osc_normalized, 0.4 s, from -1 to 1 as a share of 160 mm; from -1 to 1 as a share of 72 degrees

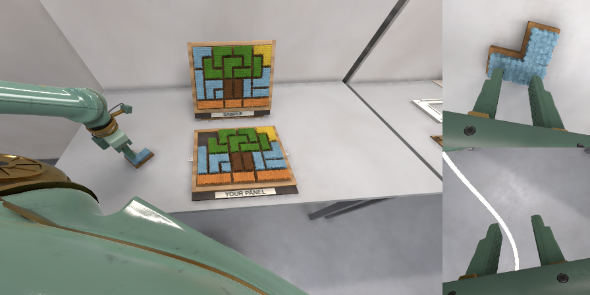R 247 -469 143, 1 0 -100, 96 -29 1, 36. L 271 457 46, 0 0 -100, -21 -98 0, 31. Base. Head 26 54. Camera 152 32 484, 52 25 -81, 43 -90 0

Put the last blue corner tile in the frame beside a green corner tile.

[0.000, 0.000, 0.000, 0.000, 0.000, 0.000, 0.35, 0.005, -0.007, -0.018, 0.000, 0.000, 0.003, -0.44, 0.000, 0.000, 0.000, 0.000, 0.000]
